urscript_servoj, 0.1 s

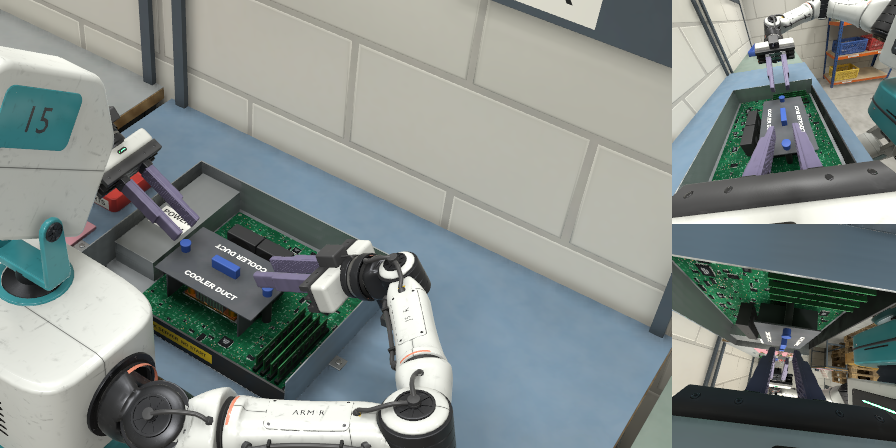R joints 121 64 -123 107 -18 54 -80, 423 -116 110, -3 88 -47, -100 -3 0, 32. L joints 120 60 -122 114 -20 41 -73, 418 63 110, 2 -88 -47, -100 -3 0, 32. Torso joints 216. Base. Camera -529 -819 1265, 64 40 -66, 58 -81 7
servoj([2.1042, 1.1178, -2.1551, 1.8721, -0.3110, 0.9353, -1.3917]) # right
rq_move(191) # right
servoj([2.0903, 1.0468, -2.1266, 1.9904, -0.3428, 0.7122, -1.2735]) # left
rq_move(192) # left
set_torso([0.216])
set_base([0.000, 0.000, 0.0000])

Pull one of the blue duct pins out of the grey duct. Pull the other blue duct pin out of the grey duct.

servoj([2.0675, 1.1295, -2.1558, 1.8884, -0.3188, 0.9020, -1.4208]) # right
servoj([2.0544, 1.0487, -2.1261, 1.9931, -0.3510, 0.6946, -1.2998]) # left
